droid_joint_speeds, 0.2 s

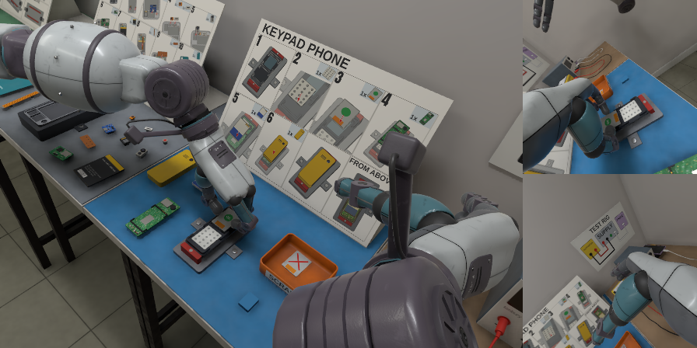R joints 78 64 -16 143 -136 87 -51, 664 -258 293, 66 60 -45, 63 -77 -11, 119, tips 21 -14 152, 30 130 154, 6 130 155. L joints 119 45 -85 112 100 -54 -30, 667 10 31, 7 -6 -100, 0 100 -6, 15, tips 24 -34 134, 26 -82 136, 9 -56 79. Torso joints 277. Camera 321 -302 586, 59 43 -68, 65 -75 9

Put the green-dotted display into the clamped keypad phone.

[-0.01, 0.01, 0.01, 0.00, 0.00, -0.01, 0.00, 0.00, 0.000, 0.000, 0.000, 0.000, 0.000, 0.000, 0.000, 0.000, 0.000, -0.02, 0.01, -0.01, 0.02, -0.04, 0.03, 0.01, 1.00, 0.000, 0.000, 0.000, 0.000, 0.000, 0.000, 0.000, 0.000, 0.000, 0.000]
